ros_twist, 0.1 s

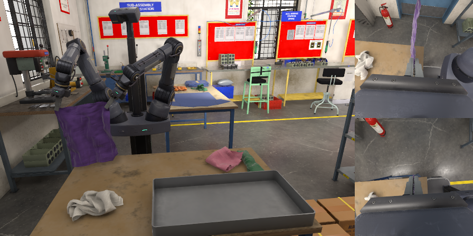R 372 -371 349, 0 -34 -94, -100 0 1, 2. L 371 -114 347, 0 -64 -77, -100 0 0, 2. Base. Camera 1581 164 665, -95 7 -32, 9 100 -3

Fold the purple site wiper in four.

right_twist: {linear: {x: 0.078, y: -0.003, z: -0.056}, angular: {x: 0.00, y: 0.22, z: -0.05}}
right_gripper: {position: 0.000}
left_twist: {linear: {x: 0.072, y: -0.002, z: -0.060}, angular: {x: 0.04, y: 0.12, z: 0.00}}
left_gripper: {position: 0.000}
cmd_vel: {linear: {x: 0.000, y: 0.000}, angular: {z: 0.00}}
